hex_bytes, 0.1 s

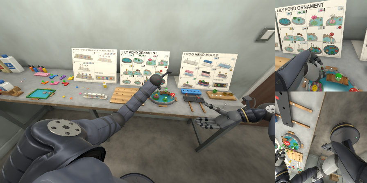R 341 418 296, -92 4 39, 0 99 -11, 96, tips 15 -12 123, 21 106 124, 4 106 125, -13 107 122, -28 104 102. L 161 472 571, 46 87 19, 40 -1 -92, 11, tips 15 -28 125, 15 -66 125, 6 -44 71, -10 -40 64, -22 -40 57. Base. Head 35 42. Camera 547, 0 67 74, 100 0 0

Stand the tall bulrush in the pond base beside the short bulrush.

800800800800800800000800800800800800800800800800800800800800800800800800800800800800E2F800800800800800800800800800800800800800800800800800800800800
